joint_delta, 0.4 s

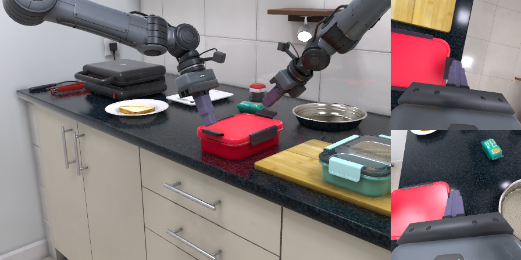R joints 22 59 -82 105 -10 -3 -149, 306 -150 965, 24 67 -70, 94 -34 0, 0. L joints -42 -1 -36 110 -6 -71 103, 69 -76 965, -16 -41 -90, -94 34 0, 0. Torso joints 693. Base. Camera -899 -529 1284, 85 43 -31, 45 -89 -3

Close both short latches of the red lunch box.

R493471495451506518489501 L506490519453490544491500 B500500500
